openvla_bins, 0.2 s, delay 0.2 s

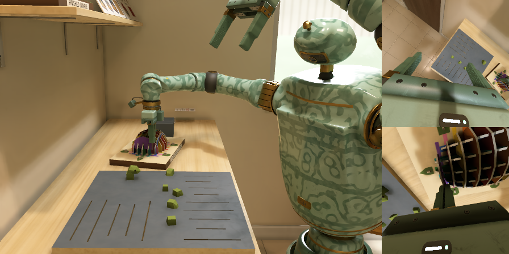R -149 48 1361, -1 97 25, 18 -25 95, 2. L 81 -176 731, -49 87 -1, -43 -24 87, 110. Base. Camera 490, 2 -97 -26

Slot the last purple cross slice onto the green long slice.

128 131 129 128 128 128 0 128 128 128 128 128 128 255 128 128 128
